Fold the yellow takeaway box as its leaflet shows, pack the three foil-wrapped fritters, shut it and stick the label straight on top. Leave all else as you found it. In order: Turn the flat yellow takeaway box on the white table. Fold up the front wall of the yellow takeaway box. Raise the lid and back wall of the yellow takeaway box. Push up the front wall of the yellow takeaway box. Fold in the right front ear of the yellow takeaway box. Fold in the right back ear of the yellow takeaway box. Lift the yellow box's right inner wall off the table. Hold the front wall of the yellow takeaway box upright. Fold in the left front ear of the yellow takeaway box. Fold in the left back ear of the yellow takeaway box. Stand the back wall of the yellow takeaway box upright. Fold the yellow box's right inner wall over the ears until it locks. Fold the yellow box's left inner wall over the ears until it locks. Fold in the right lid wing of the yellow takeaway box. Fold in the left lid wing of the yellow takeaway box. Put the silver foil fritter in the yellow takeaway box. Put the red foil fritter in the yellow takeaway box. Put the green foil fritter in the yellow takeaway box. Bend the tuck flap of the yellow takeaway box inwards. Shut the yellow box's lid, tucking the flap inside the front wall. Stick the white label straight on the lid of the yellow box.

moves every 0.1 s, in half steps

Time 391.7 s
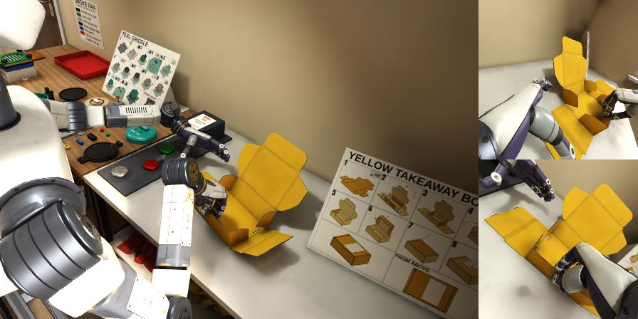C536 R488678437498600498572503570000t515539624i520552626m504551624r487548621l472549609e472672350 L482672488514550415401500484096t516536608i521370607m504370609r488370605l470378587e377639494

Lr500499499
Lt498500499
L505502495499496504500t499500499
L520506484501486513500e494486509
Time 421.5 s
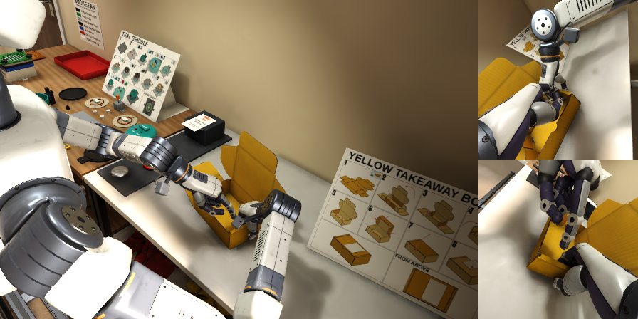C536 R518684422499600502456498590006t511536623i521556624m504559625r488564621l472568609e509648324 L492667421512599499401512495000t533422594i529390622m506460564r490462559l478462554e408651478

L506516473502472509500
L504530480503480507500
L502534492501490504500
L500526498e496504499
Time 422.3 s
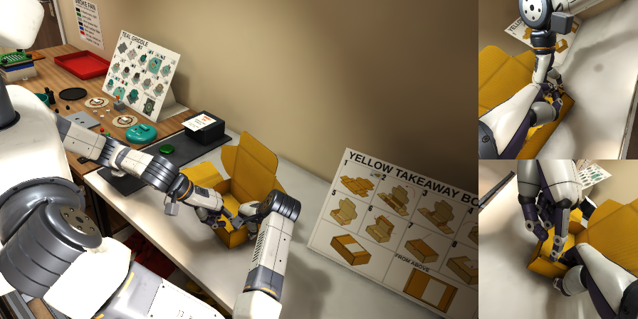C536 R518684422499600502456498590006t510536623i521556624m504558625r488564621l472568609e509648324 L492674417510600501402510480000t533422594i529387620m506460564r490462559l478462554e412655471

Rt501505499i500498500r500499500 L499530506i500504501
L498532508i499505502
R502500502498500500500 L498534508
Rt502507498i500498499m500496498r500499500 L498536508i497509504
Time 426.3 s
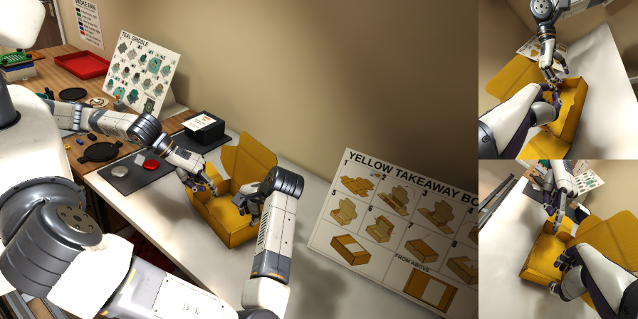C536 R517668423499600501456498590030t514524624i521569625m504569625r488569622l473572609e514643326 L480663440521598496404521518000t533422594i528390621m506460564r490462559l478462554e381639495

hold
hold
R482504517504500501500t501504500i500496500m500496500r500495500l500495500 L491506533499496487500
R464508535507502504500 L485512564497490475500
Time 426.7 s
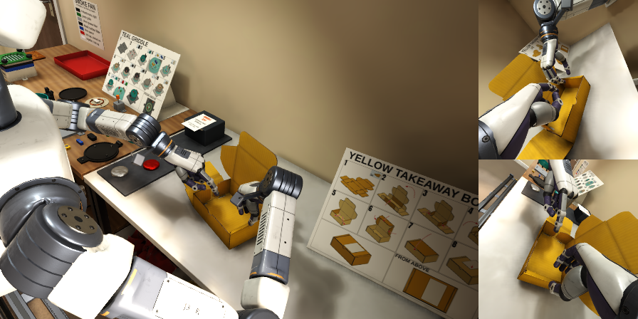C536 R515669425499600503456496590026t515526624i521567625m504567625r488567622l473570609e513643327 L480664444526597496405526516000t533422594i528390621m506460564r490462559l478462554e378638495

R451512547507502504500m500496500r500495500l500495500 L477516583497486467500
R451514547507500504500t500503500i500496500m500496500r500495500l500495500 L475514581497486467500
R461528541507500504500m500496500r500495500l500495500 L481516580497486467500
R471544531t500503500i500496500m500496500r500495500l500495500 L490518578496486469500
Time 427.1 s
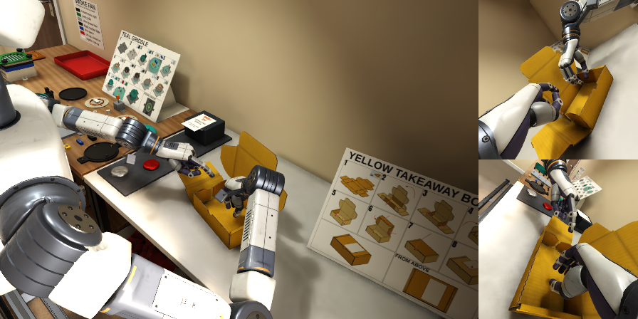C536 R506673435496600508457491590018t515529624i521563625m504562625r488561622l473563609e510648332 L476666461548588497412548506000t533422594i528390621m506460564r490462559l478462554e356635494

R484556517504500501500t500503500i500496500m500496500r500495500l500495500 L502522570497488473500
R492560507502500500500t500503500i500496500m500496500r500495500l500495500 L512524562499492477500
R500550500t500503500i500496500m500496500r500495500l500495500 L521526555500492480500
R502536500t500503500i500496500m500496500r500495500l500495500 L524526550500492482500
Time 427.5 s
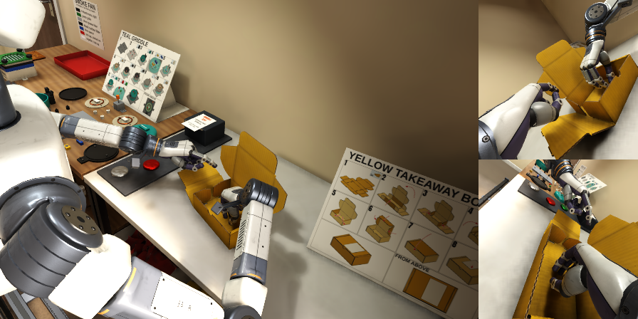C536 R505683436496599509457490590010t515533624i521558625m504557625r488555622l473557609e506652332 L480671474561579499421561500000t533422594i528390621m506460564r490462559l478462554e350639489

R500528500t500504500i500496500m500496500r500496500l500495500 L518518532500494488500
R500524500i500496500m500495500r500497500 L509506514
R500516498t500498500i500495500m500495500 L514500511
Ri500495500 L527502520
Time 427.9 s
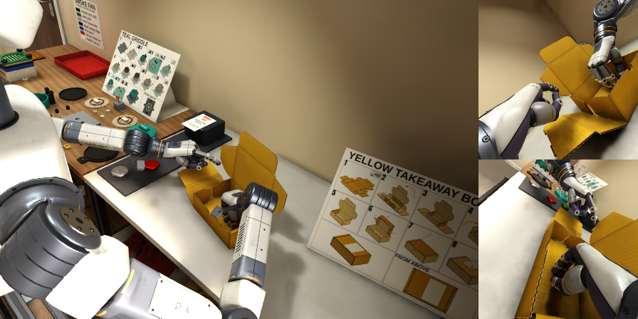C536 R505686436496599510457490590002t515535623i521553625m504552625r488551622l473553609e505653332 L483672477564576501424564499000t533422594i528390621m506460564r490462559l478462554e351643486

Rt500503500i499499500m500500499 L537504528
Rt501510498i499497498m500499499 L537504528
R498516500t501517495i499494496m500498498 L535502526
Rt502519493i499492496m500496498 L534502525i500500501
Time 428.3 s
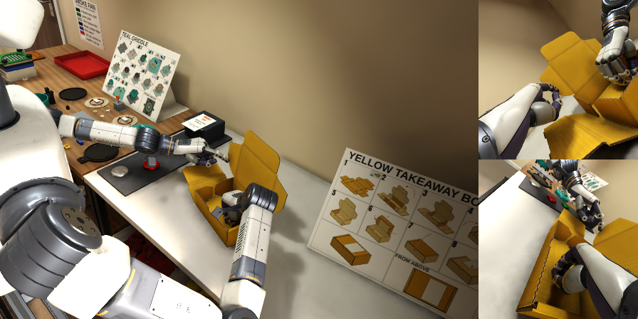C536 R505686436496599509458490590000t514543622i521551624m504550624r488551622l473553609e505653332 L490672483564576501424564499000t533422594i529391621m506460564r490462559l478462554e358642490

L523502517
Rt503513495 L511502508500500500500
Li500498499
Rt501497503i501499502m500500502 L496500499500502500500i500500499
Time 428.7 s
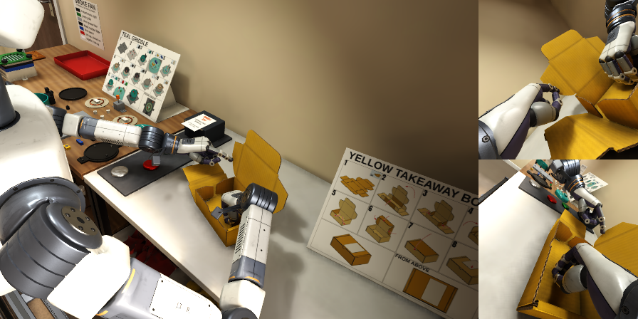C536 R505686436496599510457489590000t514544622i520551624m504550624r488551622l473553609e505653332 L492672484565576501424565500000t533422594i529391622m506460564r490462559l478462554e361641491

Rt501498503 L471496492500508502500i500499499
Rm500500501 L442492484499514504500
Rt501500500i500495498m500499499 L428492485501520506500
Rt502506498i499494498m500497499 L430496494500526508500
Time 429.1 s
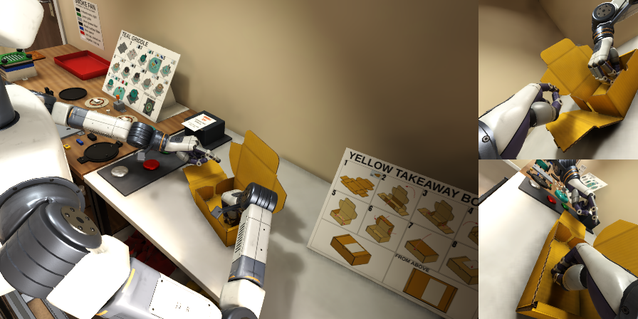C536 R505686436496599510457489590000t514543624i521551626m504551625r488551622l473553609e505653332 L480671481562578494422562509000t533422594i529390621m506460564r490462559l478462554e354632494

Rt503512495i499491496m501496498 L446498515501526506500
Rt504519492i499488495m501494497 L462502533501524506500e501408533
L477504534501520504500e508442520
Ri498488495 L488504520e506472509
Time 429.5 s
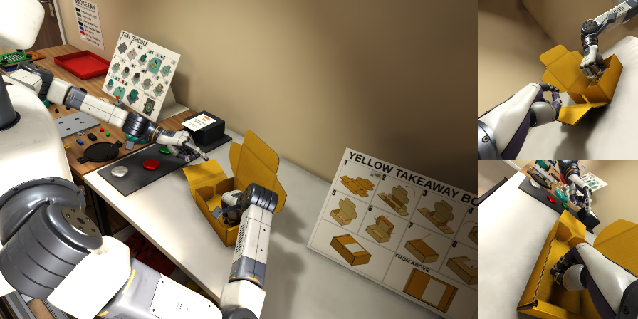C536 R505686436496599510457489590000t514545623i523550625m504550625r488551622l473553609e505653332 L473671486558580486423560521000t533422594i529390621m506460564r490462559l478462554e353614501

L497504505500504502500e502494502
L502502500
hold
hold
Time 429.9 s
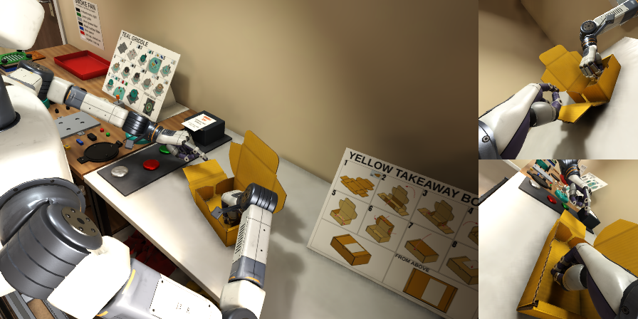C536 R505686436496599510457489590000t514545623i522551626m504550625r488551622l473553609e505653332 L472671486557581485422559522000t533422594i529390621m506460564r490462559l478462554e353613501

R502502502500500500500
hold
hold
hold
hold
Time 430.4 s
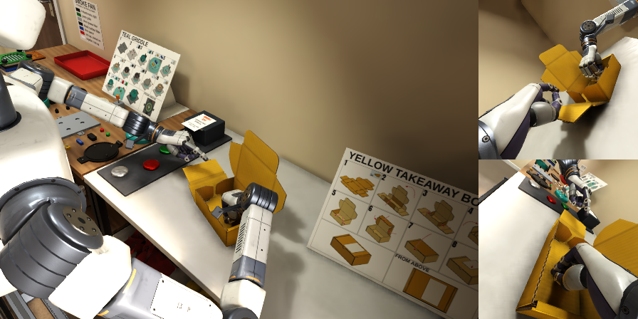C536 R505686436496599510457489590000t514546623i521551626m504550625r488551622l473553609e505653332 L472671486557581485422559522000t533422594i529390621m506460564r490462559l478462554e353613501

R501508496 L514498482498490498500
R503514496 L525498466497480495500
R503516495498500500500 L513500476498488498500
L491502512502506502500
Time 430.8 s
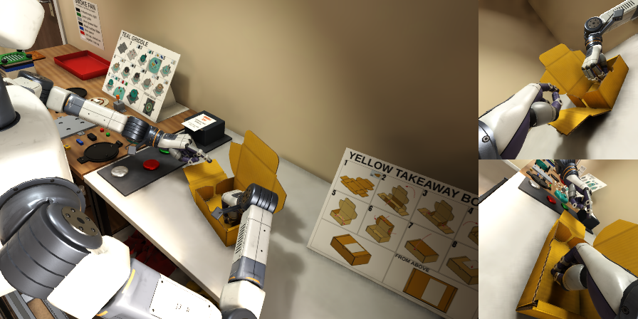C536 R505686436496599511457489590000t514546623i521551626m504550625r488551622l473553609e505653332 L475671481560579489422561515000t533422594i529390621m506460564r490462559l478462554e352620499

L480502539501518504500
L472506547501526506500
L464508554503532507500
L461508561502536509500
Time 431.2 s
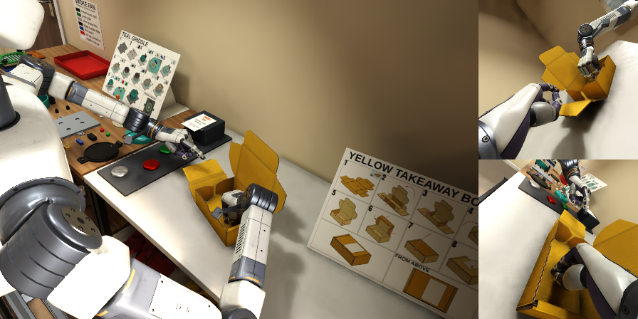C536 R505686436496599511457489590000t514546623i521551626m504550625r488551622l473553609e505653332 L469671490555581481424558529000t533422594i529390621m506460564r490462559l478462554e354609502

L458510563502538509500
L466520556504538511500
L478542545504536511500
L493562533506534511500
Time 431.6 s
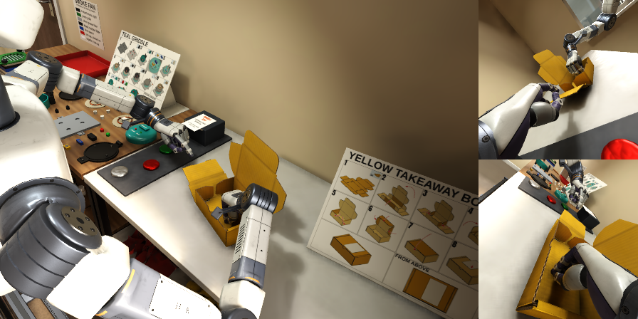C536 R505686436496599511457489590000t514546623i521551626m504550625r488551622l473553609e505653332 L462676501543585470430552549000t533422594i529390621m506460564r490462559l478462554e361608504

L504574521506530509500
L508564512505524507500
L505538505
hold
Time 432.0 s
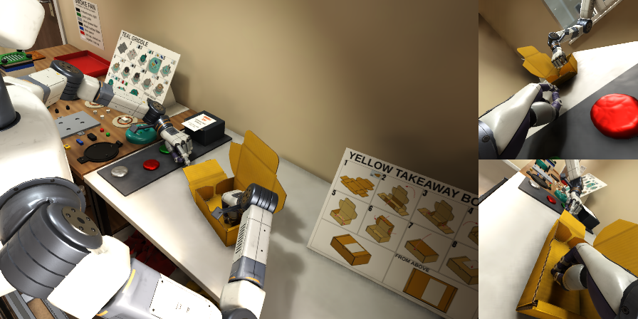C536 R505686436496599511457489590000t514546623i521551626m504550625r488551622l473553609e505653332 L462688504534588466437548562000t533422594i529390621m506460564r490462559l478462554e374614505

L502502500502500500500
L502500500
hold
L510502502498502500500
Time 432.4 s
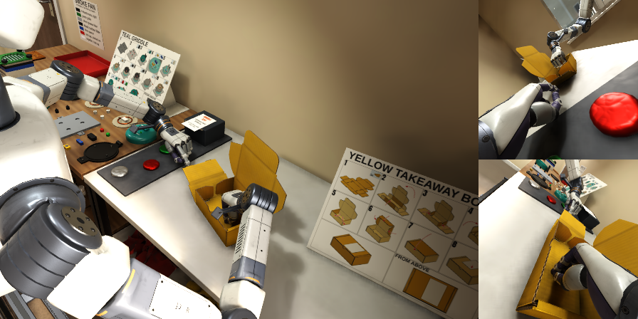C536 R505686436496599511457489590000t514546623i521551626m504550625r488551622l473553609e505653332 L462688504534588467437547562000t533422594i529390621m506460564r490462559l478462554e374614505

L528504502496506497500
L543504499495510495500
L548502496493510494500
L544492487491506494500
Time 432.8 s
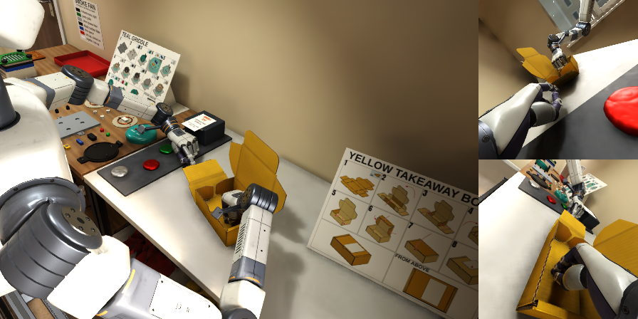C536 R505686436496599511457489590000t514546623i521551626m504550625r488551622l473553609e505653332 L468688503534586462442551564000t533422594i529390621m506460564r490462559l478462554e382617504

L536478473491504492500
L528464465490502490500
L526456465490500490500
L526456463489498492500
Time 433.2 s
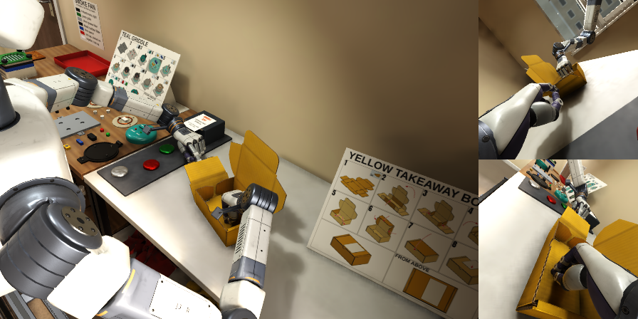C536 R505686436496599511457489590000t514546623i521551626m504550625r488551622l473553609e505653332 L475681497539581456447559561000t533422594i529390621m506460564r490462559l478462554e384618504

L529462459489500492500
L530468455491500492500
L533472452
L533476450500500500500
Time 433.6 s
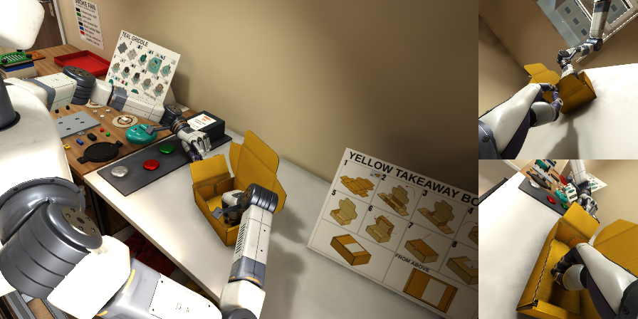C536 R505686436496599511457489590000t514546623i521551626m504550625r488551622l473553609e505653332 L480674487543576452450564557000t533422594i529390621m506460564r490462559l478462554e383617504

L536480446503500505500
L536490446505500505500
L536502444
L530512455
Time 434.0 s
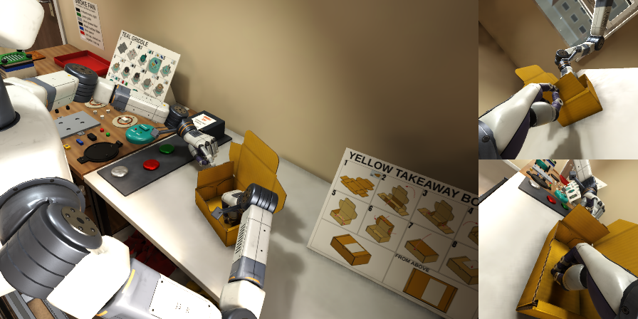C536 R505686436496599511457489590000t514546623i521551626m504550625r488551622l473553609e505653332 L487671477541579454448562559000t533422594i529391621m506460564r490462559l478462554e385615505

L516510475
Li500499500
hold
L495500515
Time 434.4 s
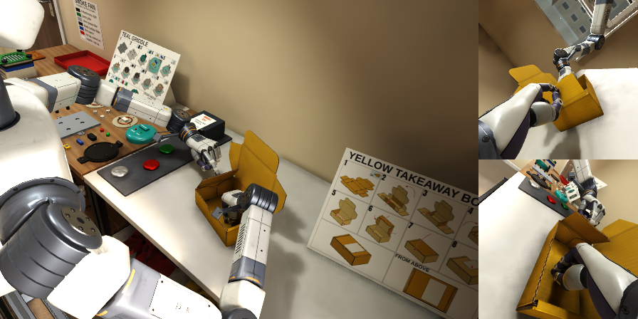C536 R505686436496599511457489590000t514546623i521551626m504550625r488551622l473553609e505653332 L489673473541579454448562559000t533422594i529390621m506460564r490462559l478462554e387616504

L476496544498500500500
L461498570496500497500
L455512578
L455524577500500500500
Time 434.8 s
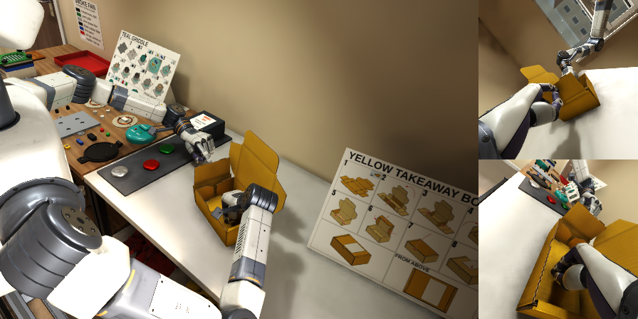C536 R505686436496599511457489590000t514546623i521551626m504550625r488551622l473553609e505653332 L482672485542577452449564558000t533422594i529390621m506460564r490462559l478462554e383616504

L456528575503500505500e496498501
L456518573507500508500
L458500575510502510500
L463476570514504511500
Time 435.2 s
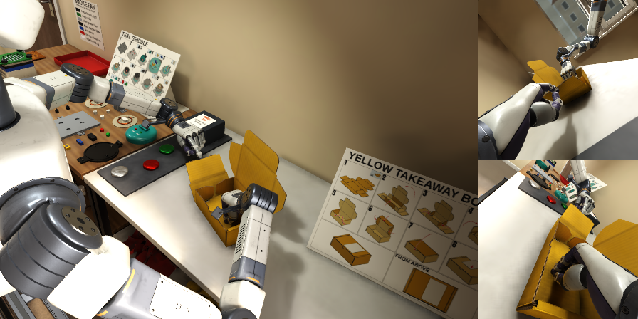C536 R505686436496599511457489590000t514546623i521551626m504550625r488551622l473553609e505653332 L473676500539581455447559561000t533422594i529390621m506460564r490462559l478462554e381615505

L473444562516510512500
L483440543512512511500
L493462523507508508500
hold
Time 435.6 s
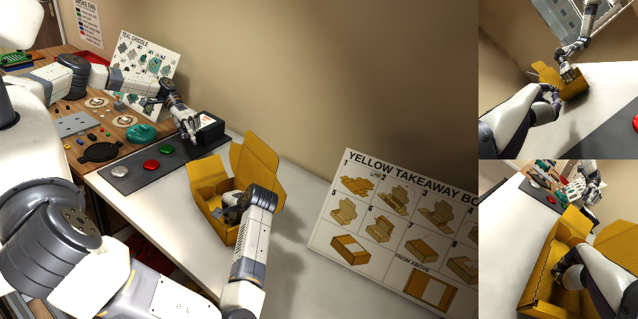C536 R505686436496599511457489590000t514546623i521551626m504550625r488551622l473553609e505653332 L468666509531586460447550569000t533422594i529390621m506460564r490462559l478462554e381608506

hold
L504502501
Lt500502502i500501500m500500501
Lt499514515i498501501m500502511r500502504l500501501
Lt494541530i495502502m499492538r500504522l502505510
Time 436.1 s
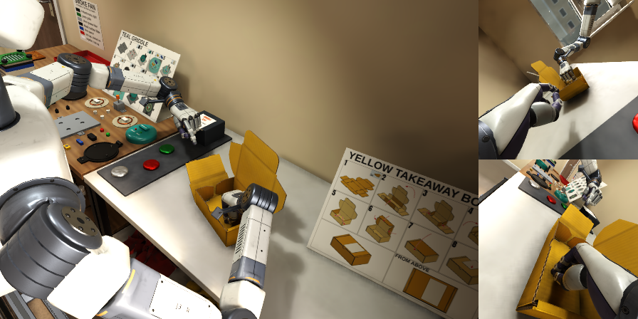C536 R505686436496599511457489590000t514546623i521551626m504550625r488551622l473553609e505653332 L468666509530587460447550569000t533425598i528390622m506461566r490463559l478462554e382608506

Lt489568529i493504503m499464556r498478555l500496539
Lt487567516m497441547r497441558l496463553
Lt487553500i497503501m498443523r497429537l495429534
Lt492529495m501471505l496442511
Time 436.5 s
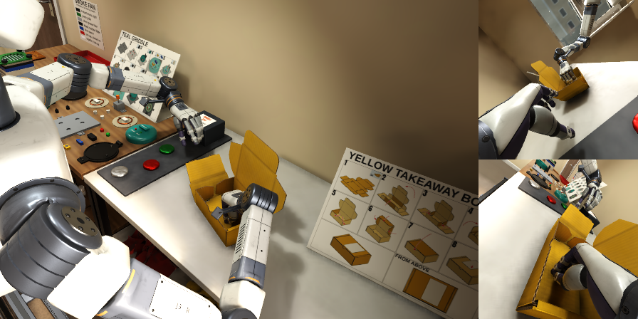C536 R505686436496599511457489590000t514546623i521551626m504550625r488551622l473553609e505653332 L468666509530587460447550569081t519498627i521396625m503409626r488415624l477430609e382608506

Rt503515493i499489495 Lm501485500r500480498l495467494
Rt503515492m500495498 Lr500494499l498490496
Ll499495497
Rt503515493 Lt500492502i500504501m500504500r500504500l500504502
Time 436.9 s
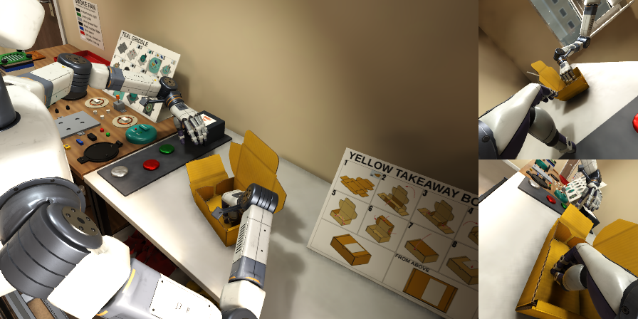C536 R505686436496599511458489590000t514547622i523551625m504550625r488551622l473553609e505653332 L468666509530587460447550569096t515512623i521396625m504394626r487394622l472397603e382608506

L504498491498502500500t500482502i500512501m500511500r500512500l500510505
Rt503515494i497488495m501495498 L506494481496504497500m500511500l500511505
L509492475495504497500t500489500i500507499m500511500r500510499l500511503
L509492475495502497500t500491500i500507499m500511500r500511500l500512501
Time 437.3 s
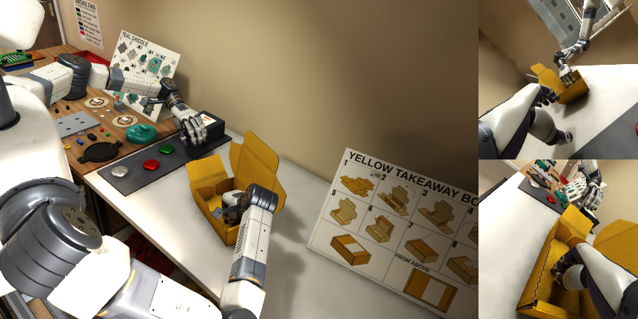C536 R505686436496599511458489590000t514547622i523551626m504550625r488551622l473553609e505653332 L469665506531585458449552569072t515494625i521408626m504406626r487406622l472410609e381608506

L512494474495502497500t500489500i500509500m500512500r500512500l500512500
Rt502508497i498492497m500497499 L509494475495504495500t500489500i500510500m500512500r500512500l500510500
Rt501499500i499497499m499500500 L507496485t500491500i500511500m500512500r500512500l500505500
Rt501497500i499498499 Lt500497500i500511500m500507500r500510500l500504500
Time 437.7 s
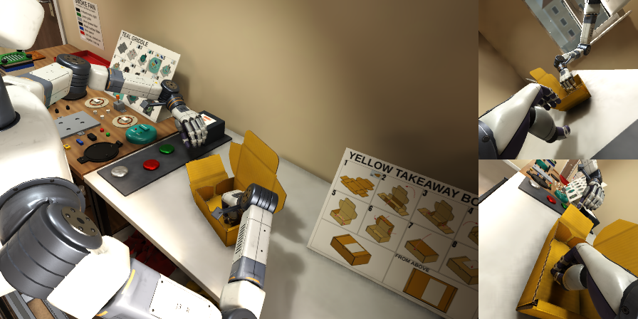C536 R505686436496599511457489590000t514546623i522551626m504550625r488551622l473553609e505653332 L470663501532583455452556568047t515483625i521420626m504422626r487421622l472424609e381608506

Rt502505498i499494498m500498500 Lt500498500i500505500m500506500r500505500
Rt503513494i499490496m501496498 L502504500498500500500t500500499m500501500r500503500l500501500
Rt503517493i498488495m501495498 L505512495496500499500t500494499i500503499m500503499
L508522489496500497500t500497500i500503500
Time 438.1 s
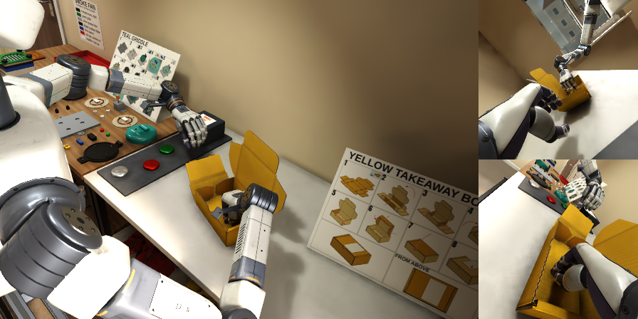C536 R505686436496599511458489590000t514546622i523550626m504549625r488551622l473553609e505653332 L470664501533582454453557567039t515480624i521426626m504426626r487427622l472426609e381609506

Rt503516494 L511528488495500497500t500494499i500505499m500503499
L511530488495500497500t500501500i501500500m499500500
L511528486495500497500i500499500
Rt504515493 L512526484496500497500
